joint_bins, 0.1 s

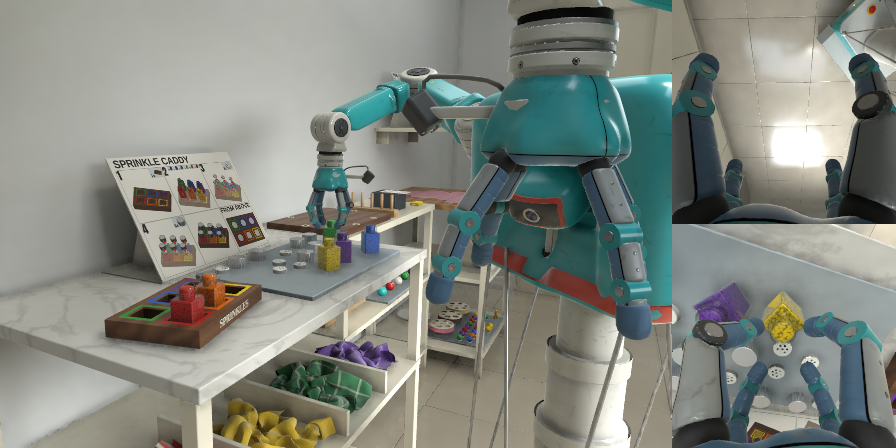R joints 55 112 -66 125 101 -69 10, 310 -476 123, 0 1 -100, 96 29 0, 49, tips 0 -31 123, 31 0 123, 0 31 123, -31 0 123. L joints 58 79 -29 113 -80 111 -41, 393 372 241, 0 0 -100, 0 -100 0, 126, tips 0 73 123, 73 0 123, 0 -73 123, -73 0 123. Torso joints 407. Base. Camera 609 647 335, -26 -95 -18, -96 27 1

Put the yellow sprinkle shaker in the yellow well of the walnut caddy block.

126 126 126 128 125 131 129 102 128 127 128 130 128 128 128 130 128 127 128 128 128 128 128 128 128 128 128 255 128 128 128 128 128 128 128 128 128 128 128 128 128 128 128 128
